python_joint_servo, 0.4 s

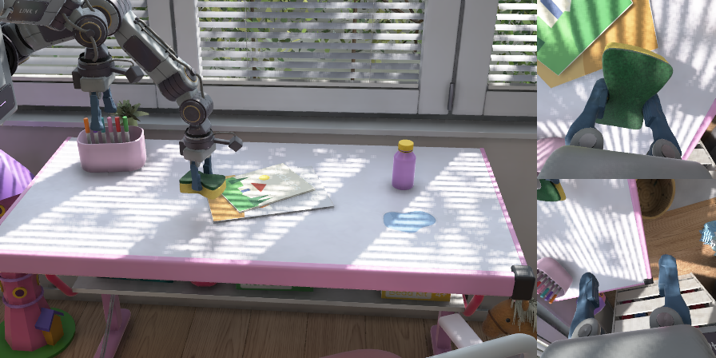R joints 145 -6 65 97 51 -50 19, 309 32 313, 0 0 -100, 0 -100 0, 72. L joints 114 -6 -2 81 -6 -33 -10, 463 189 87, 1 0 -100, -31 -95 0, 37. Torso joints 543. Base. Camera 775 -1191 863, -10 87 -48, 99 10 -2
right.servo_j([2.524, -0.097, 1.143, 1.690, 0.883, -0.875, 0.323])
right.gripper.move(0.072)
left.servo_j([1.998, -0.110, -0.035, 1.405, -0.097, -0.583, -0.175])
left.gripper.move(0.037)
torso.move(0.543)
base.move(0.000, 0.000, 0.000)

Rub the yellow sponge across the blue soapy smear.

right.servo_j([2.524, -0.098, 1.140, 1.687, 0.883, -0.877, 0.320])
left.servo_j([1.997, -0.110, -0.035, 1.399, -0.097, -0.587, -0.175])
left.gripper.move(0.035)
base.move(0.095, -0.004, -0.002)
